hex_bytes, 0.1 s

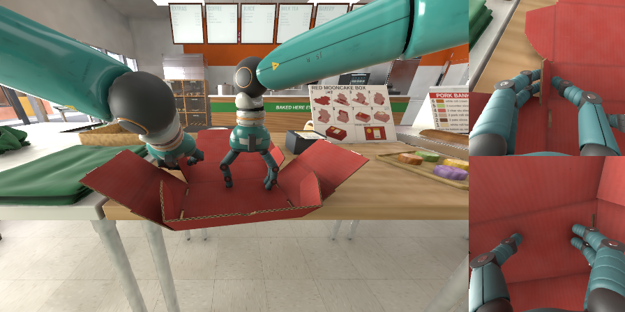R 36 208 340, 1 100 2, 100 -1 0, 79, tips 0 -48 145, 12 48 147, -12 48 146. L -133 169 375, -10 67 74, 99 -1 14, 11, tips 0 16 145, 12 -12 147, -12 -12 147. Base. Head 0 22. Camera 227, 0 37 93, 100 0 0

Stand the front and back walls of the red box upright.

800800800800800800603800800800800800800800800800800800800800800800FB48007F1800800812801800812800800800800800800
